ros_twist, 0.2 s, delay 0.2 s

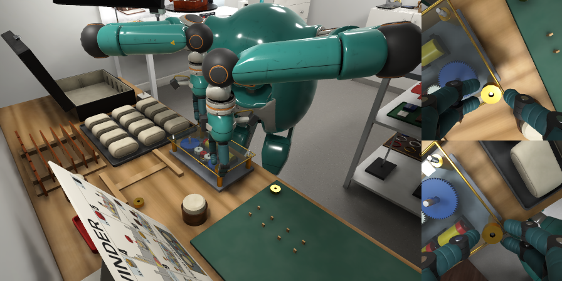R 331 -73 879, 0 0 -100, -83 -56 0, 27, tips 0 -23 145, 12 22 146, -12 21 147. L 500 68 879, -1 0 -100, 82 57 0, 27, tips 0 22 146, 12 -22 146, -12 -22 146. Base. Camera 953 273 1291, -73 -37 -57, -45 89 -1

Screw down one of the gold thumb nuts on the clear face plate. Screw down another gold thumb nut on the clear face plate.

right_twist: {linear: {x: -0.001, y: 0.004, z: 0.002}, angular: {x: 0.00, y: 0.00, z: 0.23}}
right_gripper: {position: 0.016}
right_thumb: {thumb_x: 0.000, thumb_y: -0.012, thumb_z: 0.001}
right_index: {index_x: 0.000, index_y: -0.015, index_z: 0.005}
right_middle: {middle_x: 0.000, middle_y: -0.020, middle_z: 0.000}
left_twist: {linear: {x: 0.000, y: -0.001, z: 0.002}, angular: {x: -0.01, y: 0.00, z: 0.24}}
left_gripper: {position: 0.016}
left_thumb: {thumb_x: 0.000, thumb_y: 0.007, thumb_z: -0.004}
left_index: {index_x: 0.000, index_y: 0.015, index_z: 0.000}
left_middle: {middle_x: 0.000, middle_y: 0.015, middle_z: 0.000}
cmd_vel: {linear: {x: 0.000, y: 0.000}, angular: {z: 0.00}}
